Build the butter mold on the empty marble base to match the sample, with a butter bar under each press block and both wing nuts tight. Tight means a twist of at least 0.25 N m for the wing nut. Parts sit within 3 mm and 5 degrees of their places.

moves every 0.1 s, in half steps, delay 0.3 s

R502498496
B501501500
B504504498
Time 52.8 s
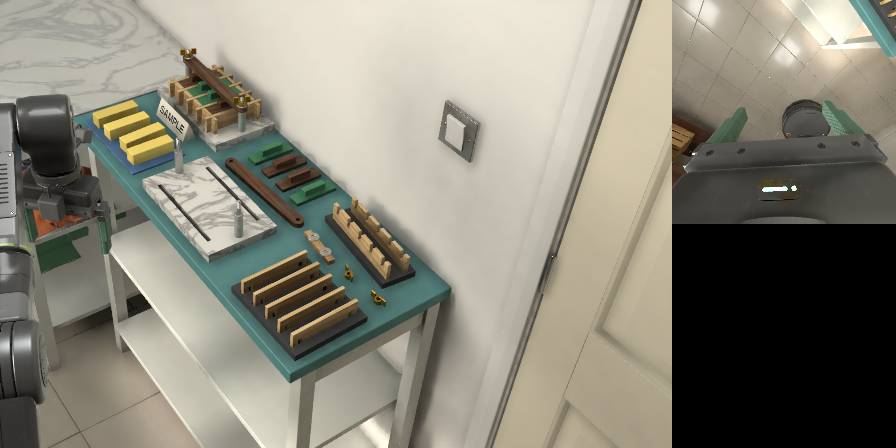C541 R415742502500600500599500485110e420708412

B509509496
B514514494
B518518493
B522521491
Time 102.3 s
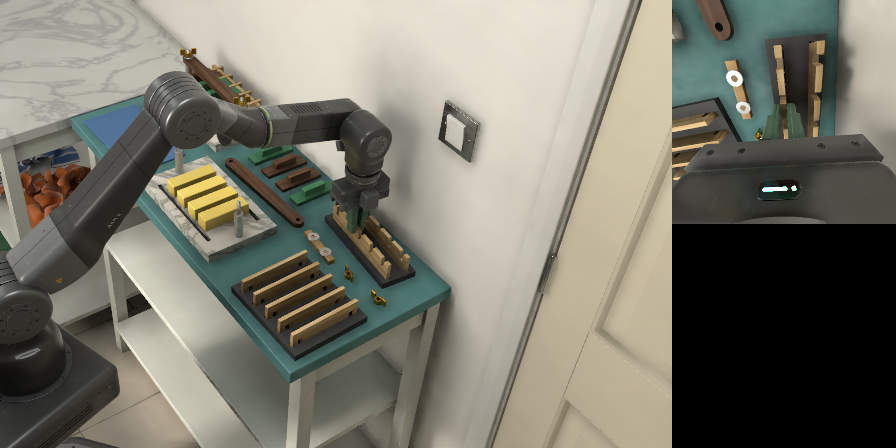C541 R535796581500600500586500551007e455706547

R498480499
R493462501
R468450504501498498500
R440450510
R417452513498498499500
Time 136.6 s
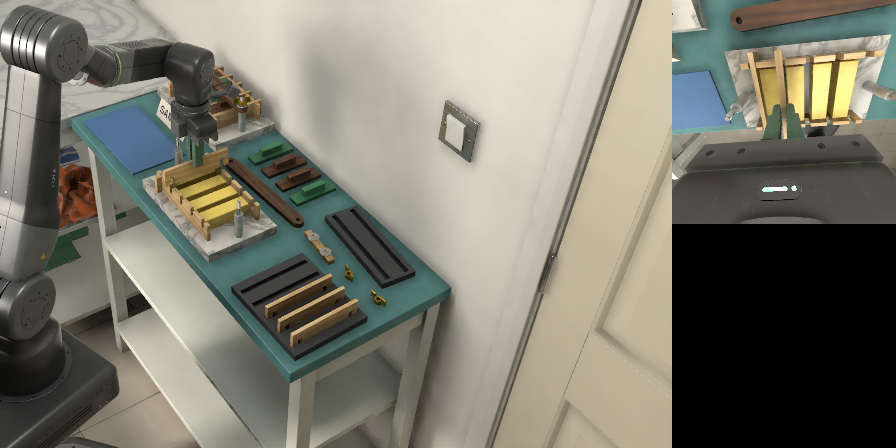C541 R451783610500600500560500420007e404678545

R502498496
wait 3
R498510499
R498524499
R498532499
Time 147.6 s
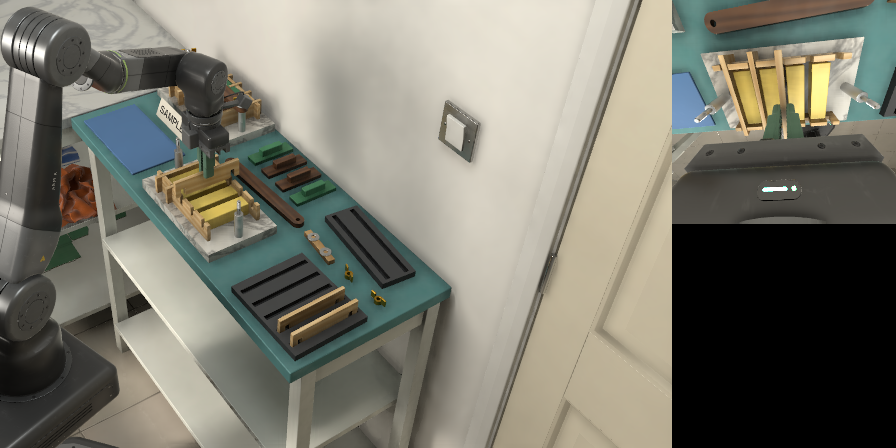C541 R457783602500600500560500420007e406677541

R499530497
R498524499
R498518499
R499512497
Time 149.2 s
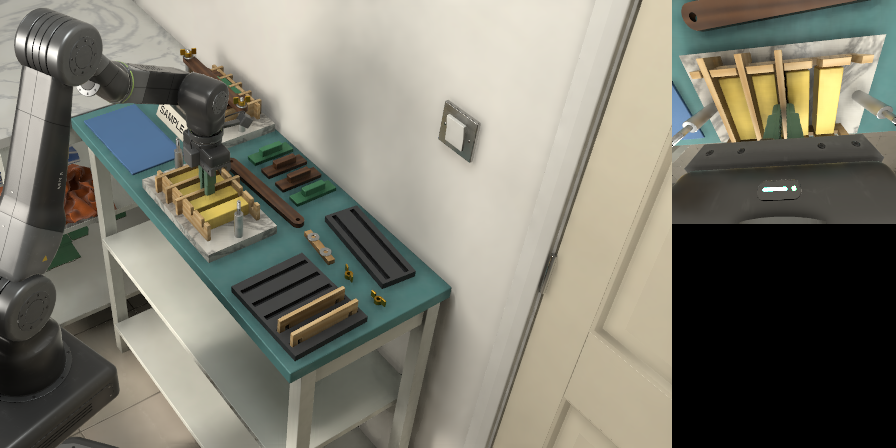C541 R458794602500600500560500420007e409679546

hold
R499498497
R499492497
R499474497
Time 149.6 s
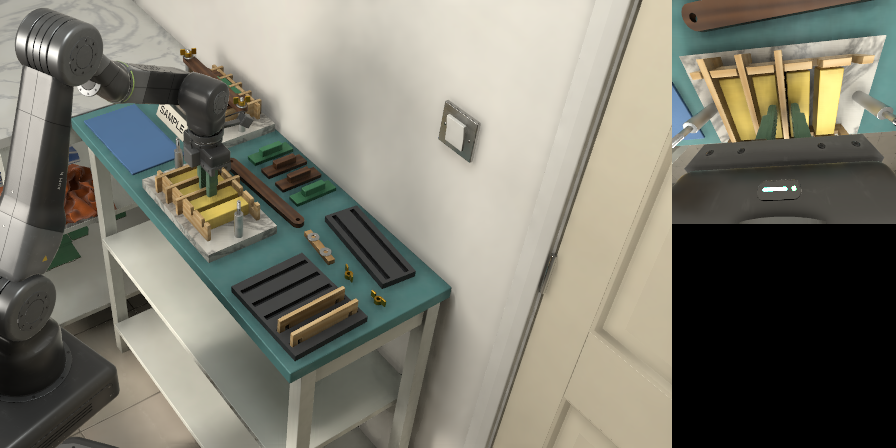C541 R458794602500600500560500420020e409679546

R504458491
R519448469
R539446447
R552444431
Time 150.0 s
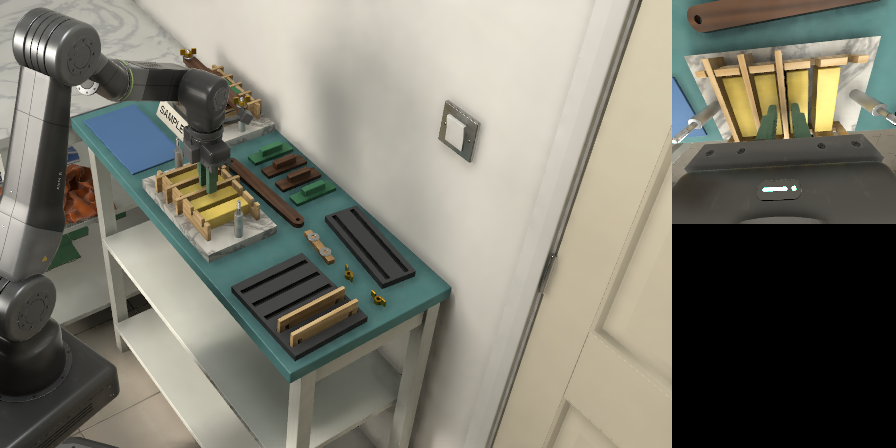C541 R458789601500600500560500420020e408678543

R558452422
R563466416
R565482412498498499500
R565496412
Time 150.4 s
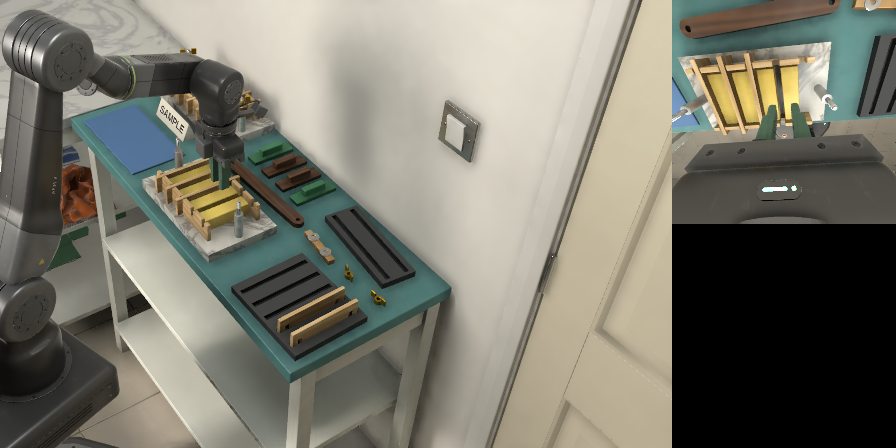C541 R467779589500600500560500420020e408675536

R565508412
R566520413
R566528415
R564530414
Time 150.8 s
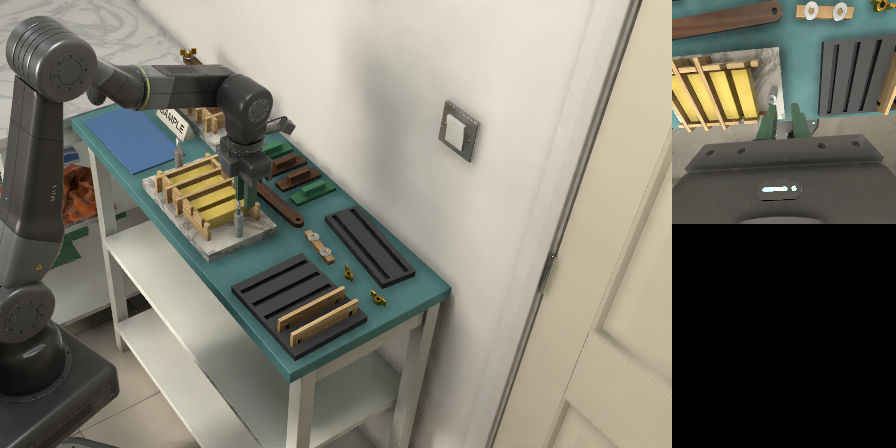C541 R483777568500600500561500421020e413674527

R564528414501498498500
R563528416
R560528419
R555526425498500499500
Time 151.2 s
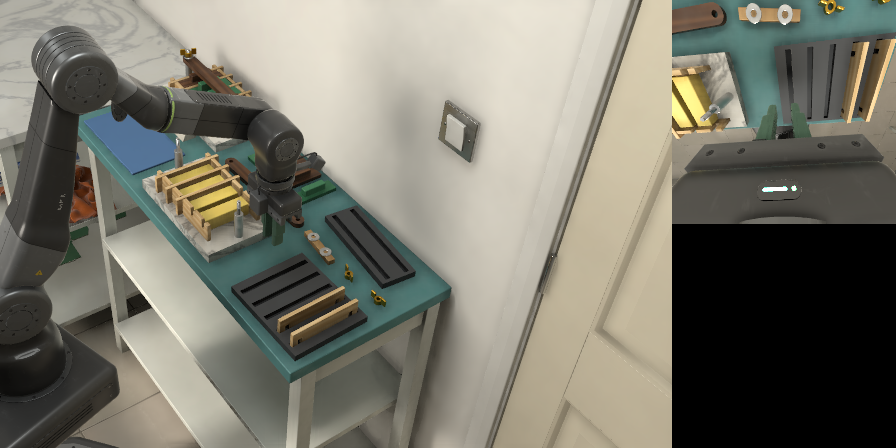C541 R498783549500600501561501421020e423676524

R548520436
R537516448
R524512462
R514506477
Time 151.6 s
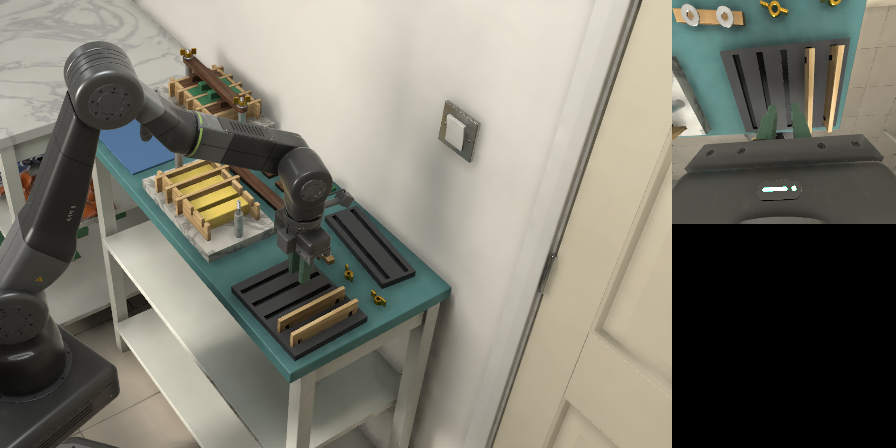C541 R509788534500600500562501421020e431679521

R507502488
hold
hold
hold
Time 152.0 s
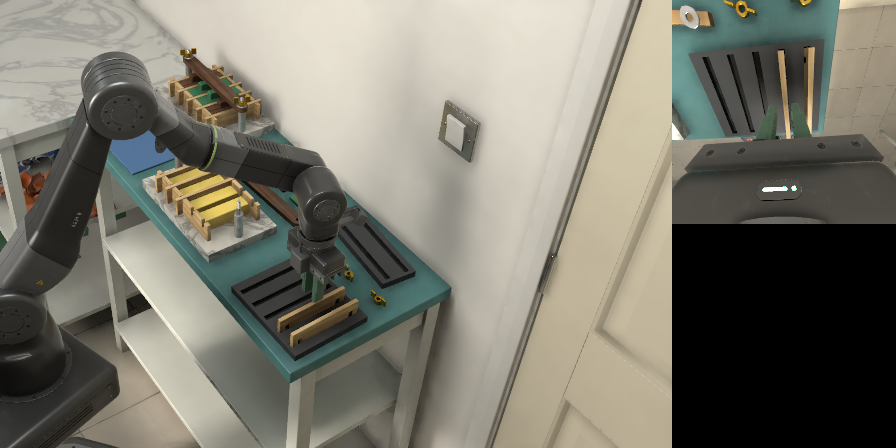C541 R514791527500600500562500421020e437682519

hold
hold
R497498501
R495498502
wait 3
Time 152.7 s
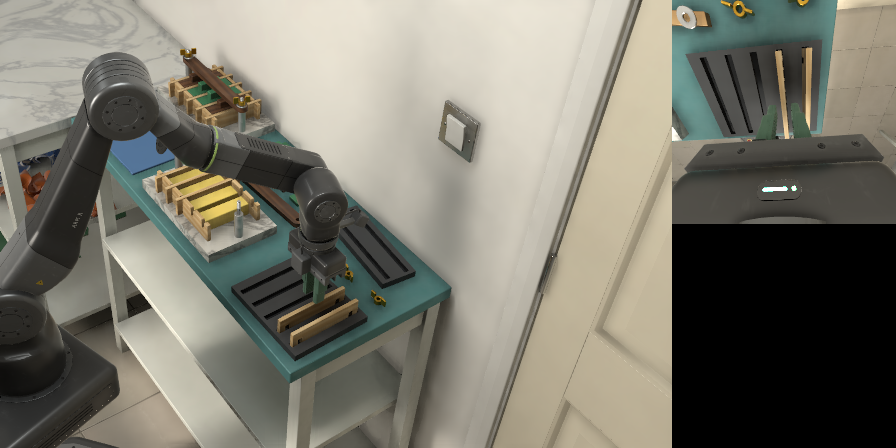C541 R515791527500600500561500421020e437682519

R498508499
R498516499
R498522499
R498522499
R498520499
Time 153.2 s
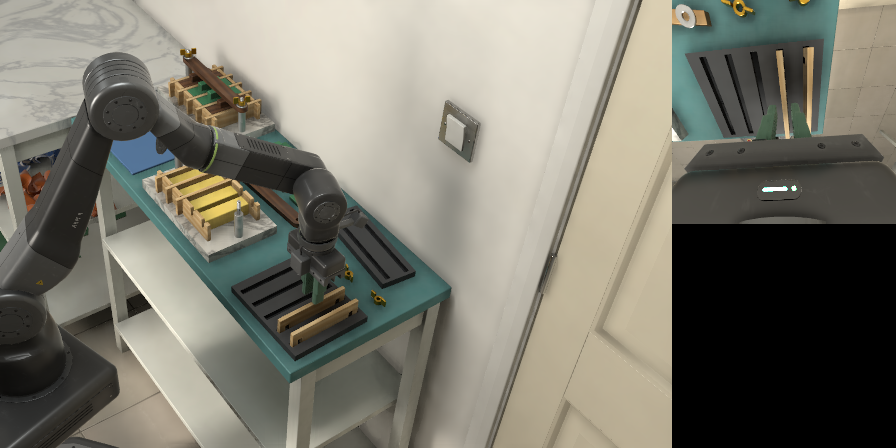C541 R514793527500600500562500421020e438682519

R498516499
R498510499
hold
R497500501
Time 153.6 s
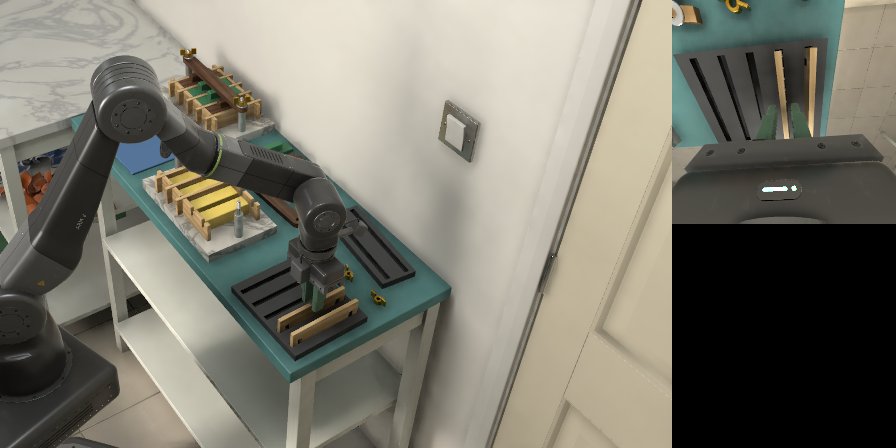C541 R515797527500600500562500421020e440684520

hold
hold
hold
R496498498500500500480
hold
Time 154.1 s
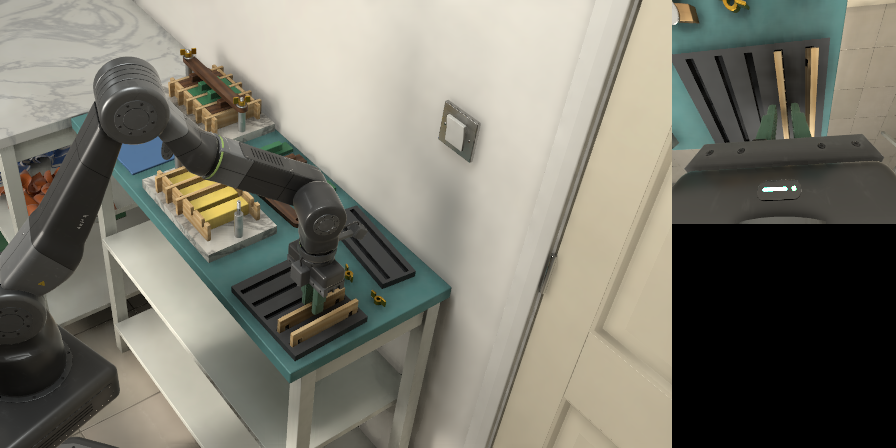C541 R515798527500600500562500421020e441684520

hold
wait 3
R497488501
R497470501
R488456512
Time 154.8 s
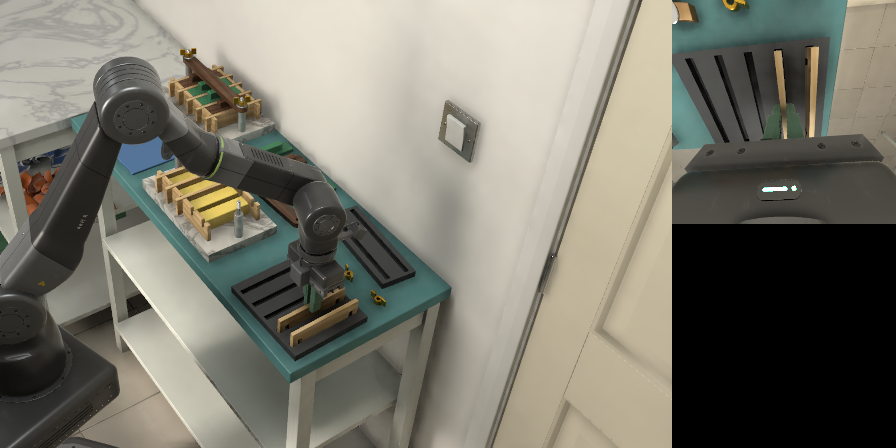C541 R514798527500600500562500421007e441684520

R472450532
R456450553
R446456568
R438460576
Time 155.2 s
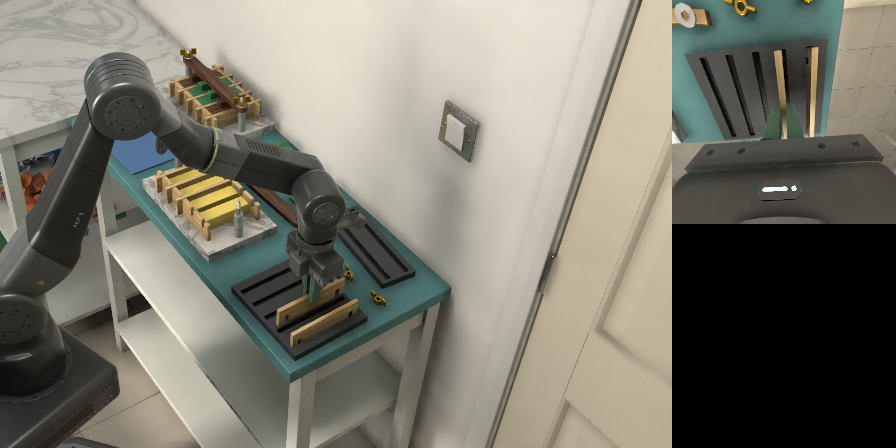C541 R512790530500600500561500421007e435681520

R437460578
R437458578
R438458576
R438460576500502500500
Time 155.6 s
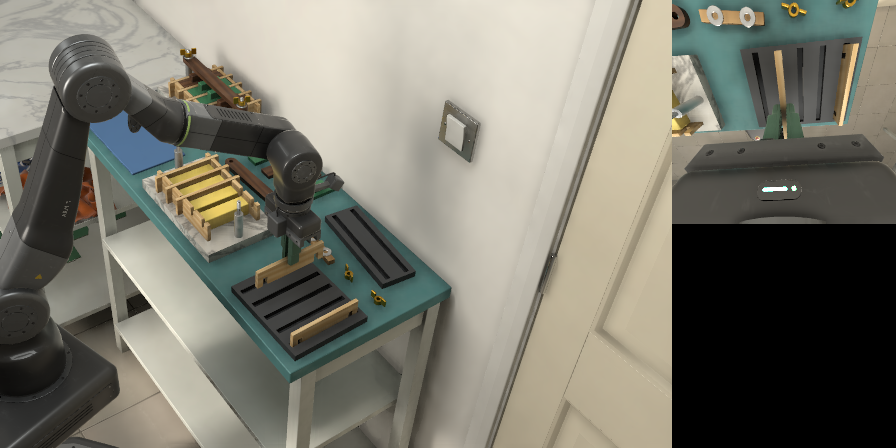C541 R500781546500600500561500421007e423676523

R438460576
R437464578
R439468579
R439484579
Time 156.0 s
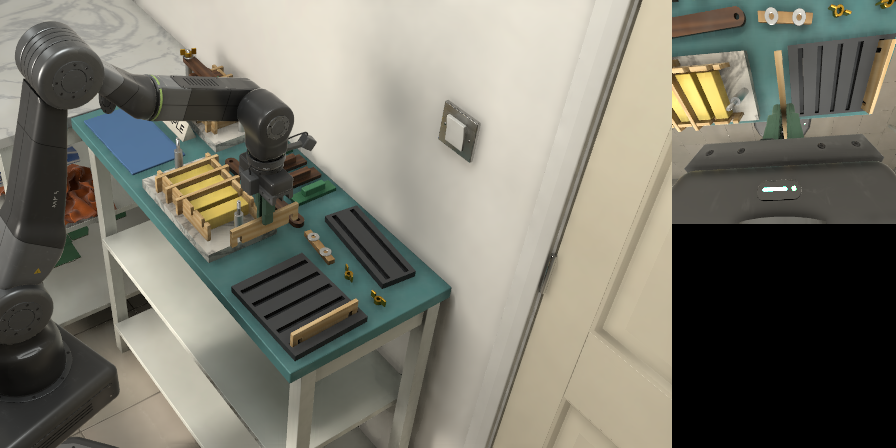C541 R487772563501600499561499421007e413673525

R437508578
R442530571
R452544558502502501500
R465546544
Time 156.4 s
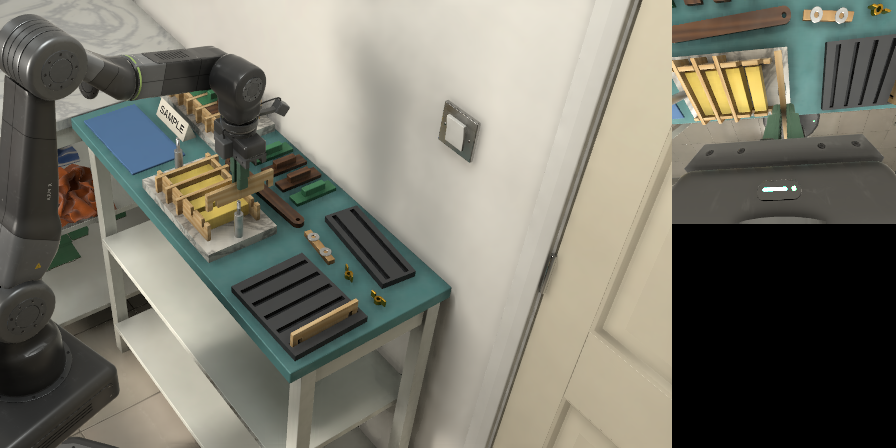C541 R475769579501600499561499421007e408672527

R476542531
R483532519
R490520509
R495510502
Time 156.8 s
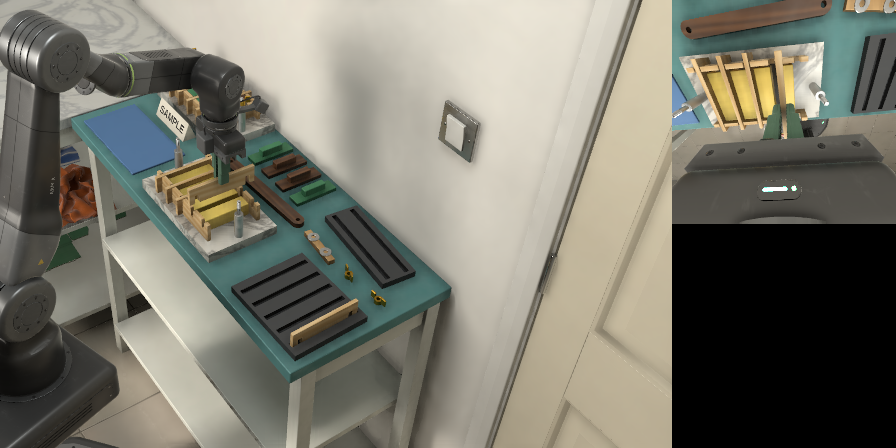C541 R465779592500600500560500420007e408675535

R498504499
hold
hold
hold
